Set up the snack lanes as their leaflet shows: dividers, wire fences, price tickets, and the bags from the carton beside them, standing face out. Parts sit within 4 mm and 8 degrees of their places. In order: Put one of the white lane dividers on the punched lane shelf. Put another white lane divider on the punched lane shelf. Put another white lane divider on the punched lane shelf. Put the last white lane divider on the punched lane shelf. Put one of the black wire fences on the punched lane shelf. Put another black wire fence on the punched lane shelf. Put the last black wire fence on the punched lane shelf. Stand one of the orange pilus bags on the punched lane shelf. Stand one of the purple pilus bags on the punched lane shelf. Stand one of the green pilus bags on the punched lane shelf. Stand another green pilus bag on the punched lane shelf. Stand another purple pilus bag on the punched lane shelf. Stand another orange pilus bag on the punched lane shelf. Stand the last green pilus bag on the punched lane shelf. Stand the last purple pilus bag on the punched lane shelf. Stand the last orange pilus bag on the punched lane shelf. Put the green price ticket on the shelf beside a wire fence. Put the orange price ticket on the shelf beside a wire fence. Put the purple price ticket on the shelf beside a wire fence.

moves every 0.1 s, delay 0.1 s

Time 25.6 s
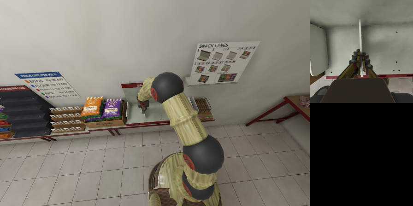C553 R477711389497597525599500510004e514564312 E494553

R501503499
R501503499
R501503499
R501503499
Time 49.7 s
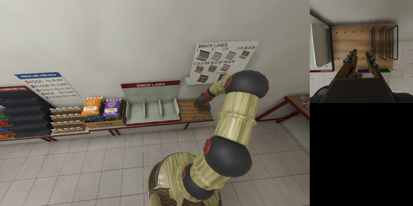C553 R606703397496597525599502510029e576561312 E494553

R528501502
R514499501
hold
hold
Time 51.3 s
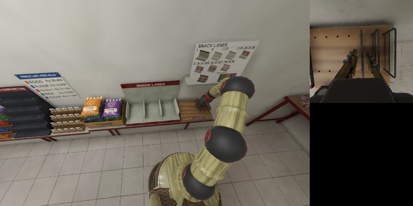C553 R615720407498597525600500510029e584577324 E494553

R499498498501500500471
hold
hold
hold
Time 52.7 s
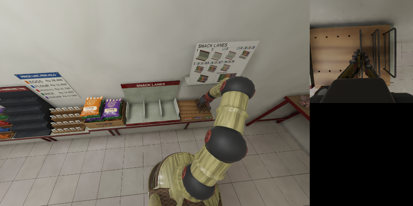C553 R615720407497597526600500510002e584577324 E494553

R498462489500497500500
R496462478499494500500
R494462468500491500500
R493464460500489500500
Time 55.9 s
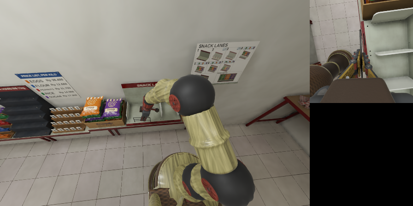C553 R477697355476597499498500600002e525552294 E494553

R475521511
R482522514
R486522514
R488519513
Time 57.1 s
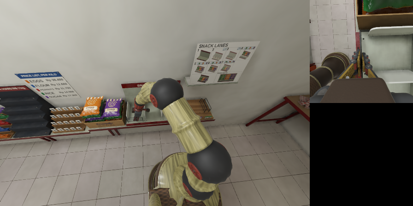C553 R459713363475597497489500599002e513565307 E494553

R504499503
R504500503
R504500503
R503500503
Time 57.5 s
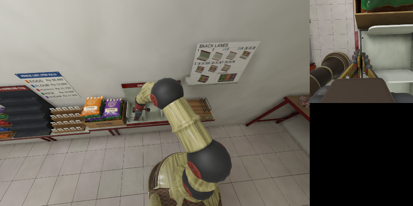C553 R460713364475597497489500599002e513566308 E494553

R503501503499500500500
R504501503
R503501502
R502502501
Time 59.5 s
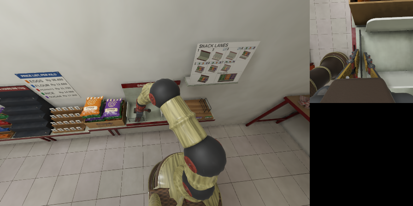C553 R461720366475597497489500599019e512570312 E494553

hold
hold
hold
hold
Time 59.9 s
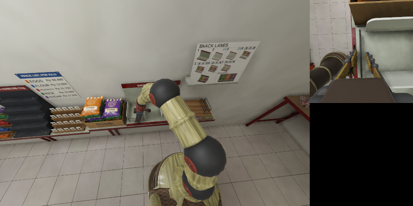C553 R461720366475597497489501599029e512570312 E494553

hold
R502498499
R503498499
hold
hold
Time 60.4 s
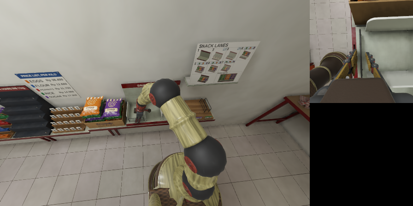C553 R461720366475597497489500599029e512570312 E494553

hold
R501483499
R501467499
R503456500
R509458499499502500500
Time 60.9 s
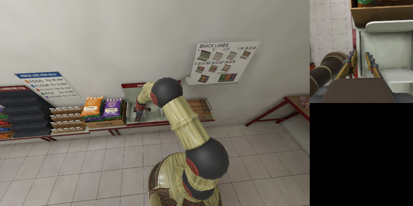C553 R462713366475597497490500599029e514566309 E494553

R526470503499507500500
R544485505499513500500
R554495506499515500500
R556497506500516500500
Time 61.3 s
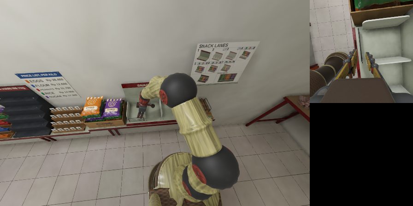C553 R472701368475597499500501600029e522557304 E494553

R555498505500516500500
R555498505500516499500
R555499505500516499500
R556499505500516499500
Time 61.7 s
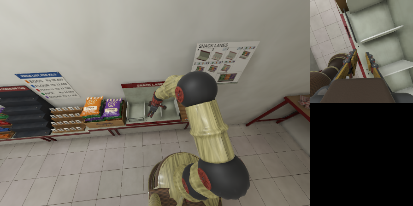C553 R495700371474596505524501597029e533554301 E494553

R556498506500516499500
R556498506500516499500
R556499506500516499500
R556499505500516499500
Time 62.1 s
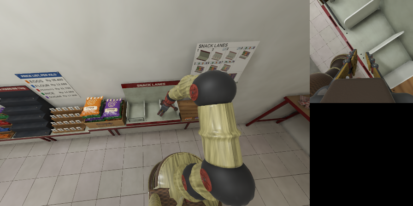C553 R518700374476596511546501589029e543553299 E494553

R556499505500517499500
R556499505500517499500
R556499506500516498500
R556499506500516498500
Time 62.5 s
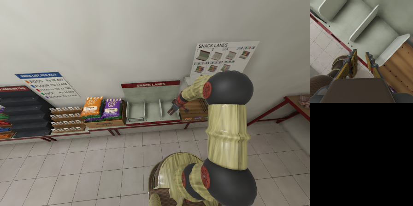C553 R542700376479596516566502575029e552552299 E494553

R556499506500516499500
R556498505500516499500
R556498505500516499500
R555498505500517499500
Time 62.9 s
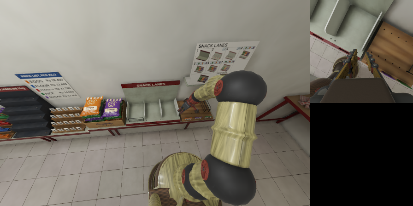C553 R565700379484597520582502557029e560553299 E494553

R555499506500517499500
R555499506500516499500
R556498506500516498500
R555498506500516498500
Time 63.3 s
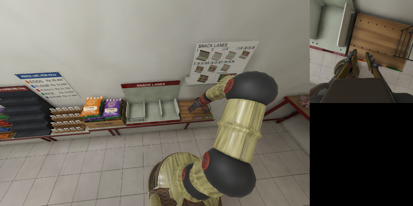C553 R589700382489597523593502536029e569555301 E494553

R553500510500515499500
R551502515500512499500
R547505523500508499500
R542507530501505499500
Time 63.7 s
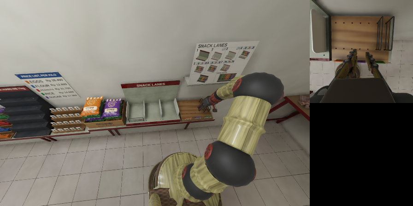C553 R612700387494597525599502515029e579559306 E494553

R532508529501503499500
R523505523
R511501512
hold
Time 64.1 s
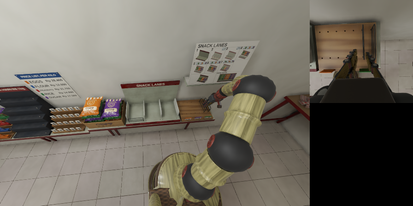C553 R626704398495597525599502510029e587568313 E494553

R498498499
hold
hold
hold
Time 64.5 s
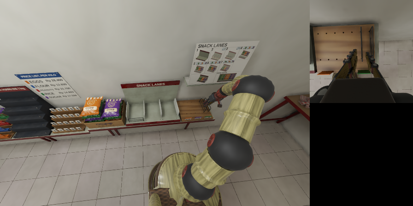C553 R628704400496597526599501510029e588568315 E494553

R499499500
R498499500
hold
hold
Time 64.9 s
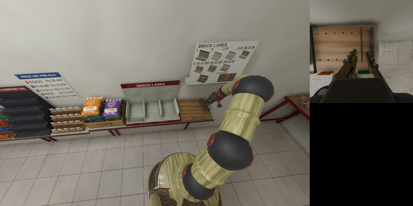C553 R627704400496597526599501510029e587569315 E494553

hold
R497507507500500499500
R496517515
R496524515
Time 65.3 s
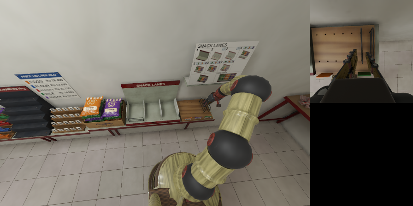C553 R627707403497597525599501510029e588570317 E494553

R498524510500500499500
R498522506
R498518504
R498510502
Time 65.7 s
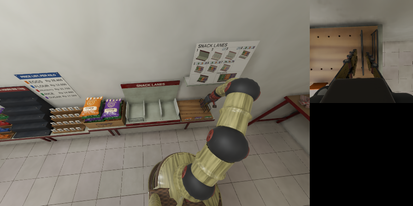C553 R626718407497597525599500510029e589578322 E494553

hold
R500498499
R500498498500500500471
hold
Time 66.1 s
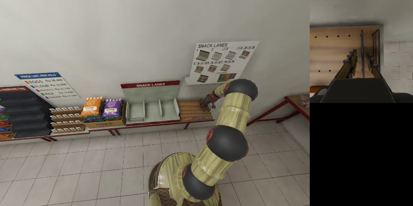C553 R626720407498597525599500510029e590580324 E494553

hold
hold
hold
hold
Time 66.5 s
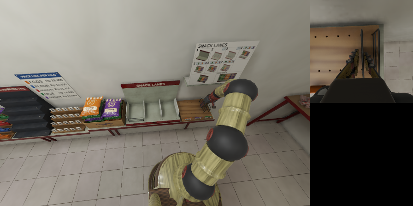C553 R626720407497597525599500510013e590580324 E494553

hold
hold
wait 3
R499497499
R498496498
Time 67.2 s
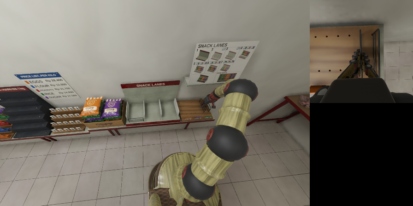C553 R626720407497597525599500510002e590580324 E494553

hold
hold
hold
R499486499
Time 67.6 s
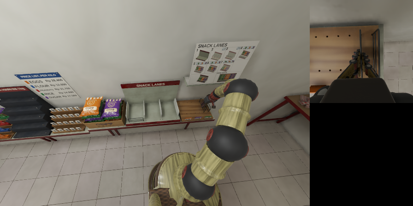C553 R626720407498597525599500510002e589580324 E494553

R499473497
R497463489500497500500
R496462480500494500500
R495463470500491500500
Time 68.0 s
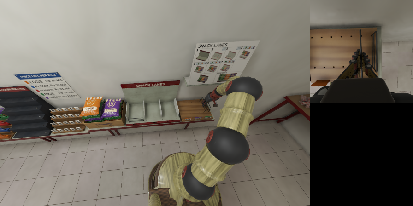C553 R625711405497597525599500512002e587574319 E494553

R494465462500489501500
R491467459500488501500
R486468460499486500500
R474477466499484500500
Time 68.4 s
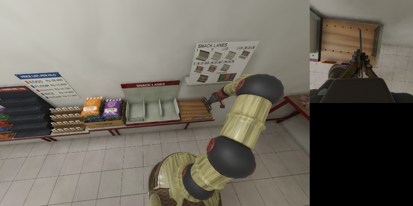C553 R623696391493596526596499527002e584561306 E494553

R461486473499483500500
R452495481499483500500
R449500486499483500500
R447502488499482501500
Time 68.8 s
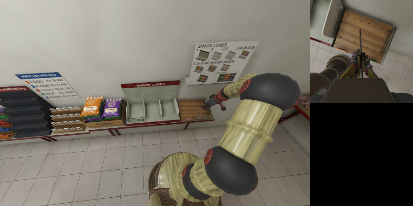C553 R608689380488597523587499550002e575553297 E494553

R447502488499482501500
R447503488500483501500
R447502488500483501500
R447502487500482501500
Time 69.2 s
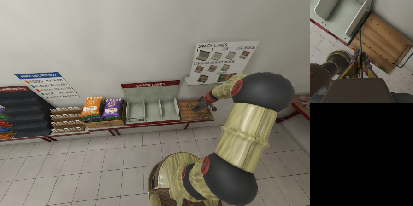C553 R589691375484597519573499568002e567550294 E494553

R447502488500482501500
R447502488500483501500
R448503488500483501500
R448503488500483501500
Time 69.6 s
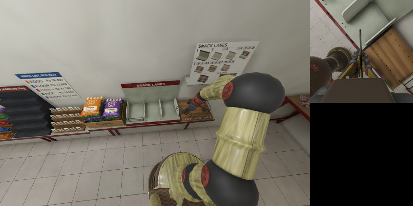C553 R564693370479597513551499586002e559549292 E494553

R448503488500483501500
R448502489500483501500
R448502488500482501500
R448502488500483501500
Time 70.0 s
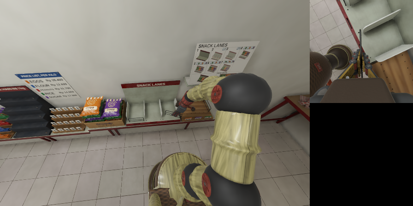C553 R541694365477597507527500596002e551548291 E494553

R448503488500483502500
R450505490500484502500
R453508494500486501500
R460513501500489501500
